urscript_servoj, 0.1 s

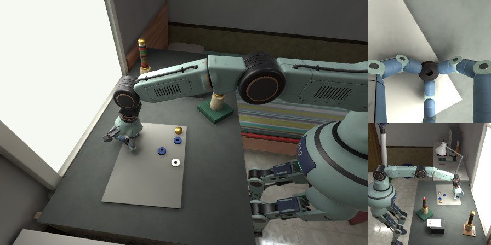R joints -9 74 28 -1 58 59, 724 115 10, 19 3 -98, 63 -77 10, 26, tips 0 -22 131, 17 10 132, -18 10 132. Torso joints 263. Base. Camera 445 460 573, 12 -66 -74, -97 -24 5
servoj([-0.1515, 1.2855, 0.4950, -0.0250, 1.0187, 1.0315])
rq_move(209)
set_thumb([0.000, -0.022, 0.131])
set_index([0.017, 0.010, 0.132])
set_middle([-0.018, 0.010, 0.132])
set_torso([0.263])
set_base([0.000, 0.000, 0.0000])

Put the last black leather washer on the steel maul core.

servoj([-0.1520, 1.2897, 0.4902, -0.0262, 1.0195, 1.0327])
rq_move(236)
set_thumb([0.000, -0.016, 0.128])
set_index([0.008, 0.004, 0.126])
set_middle([-0.009, 0.005, 0.126])
